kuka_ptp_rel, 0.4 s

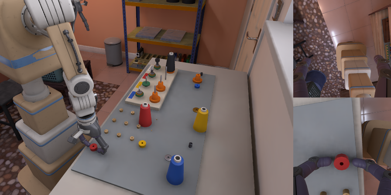R joints 44 131 -134 124 -7 -6 -31, -89 -527 869, 0 0 -100, -8 100 0, 38, tips 0 -28 130, 0 27 131. L joints 119 3 -122 73 -70 36 -112, 454 134 1057, 0 0 -100, 0 -100 0, 126, tips 0 75 146, 0 -74 147. Torso joints 547. Base. Camera -383 -971 1480, 66 46 -60, 57 -82 0

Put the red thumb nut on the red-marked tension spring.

R: GRIP(21.8)
R: SET_thumb({thumb_x 0.0, thumb_y 4.2, thumb_z 0.1})
R: SET_index({index_x 0.0, index_y -7.3, index_z 0.0})
